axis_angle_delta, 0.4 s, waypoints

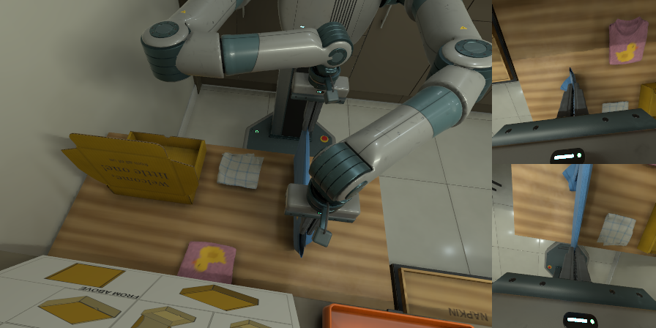R 443 -24 205, 1 0 -100, 1 -100 0, 3. L 747 -22 205, 0 0 -100, 1 -100 0, 4. Base. Camera 979 -135 835, -52 -6 -85, -13 99 1

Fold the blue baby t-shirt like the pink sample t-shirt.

right position: 0.0 -3.0 -2.7; rotation: -0.76 0.65 -0.01 0.1; gripper: 0.0
left position: 0.0 -3.0 -2.6; rotation: -0.18 -0.98 -0.03 0.2; gripper: 0.0
base: 0.0 0.0 0.0
